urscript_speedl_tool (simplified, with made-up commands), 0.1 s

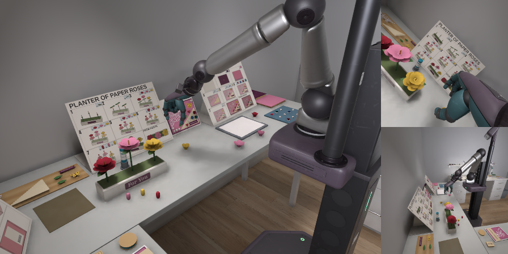R -70 434 960, -5 100 3, -82 -6 57, 34, tips 15 13 125, 15 80 126, 6 44 74, -10 40 66, -22 39 59. Base. Camera 645, -1 44 90, 100 2 0

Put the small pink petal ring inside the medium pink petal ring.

speedl(in_tool([-0.194, -0.111, 0.094, 0.00, 0.00, 0.00]), a=5)
rq_move(164)
set_thumb([0.000, 0.000, 0.000])
set_index([0.000, 0.000, 0.000])
set_middle([0.000, 0.000, 0.000])
set_ring([0.000, 0.000, 0.000])
set_little([0.000, 0.000, 0.000])
set_base([0.000, 0.000, 0.00])
